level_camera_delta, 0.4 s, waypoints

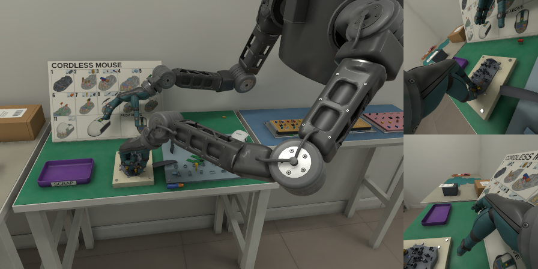R -265 489 926, -20 79 -57, -98 -14 15, 96, tips 15 -12 123, 21 106 124, 4 106 125, -13 107 122. L -179 551 729, -6 100 3, 93 7 -35, 6, tips 15 -32 125, 15 -63 125, 6 -44 69, -10 -41 61. Base. Camera 587, 2 50 87, 100 -5 0

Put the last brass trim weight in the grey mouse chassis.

R500500500t500500500i500500500r500500500 L501478500500500500499t500500499i501502500m500500502r500501504 B500500500
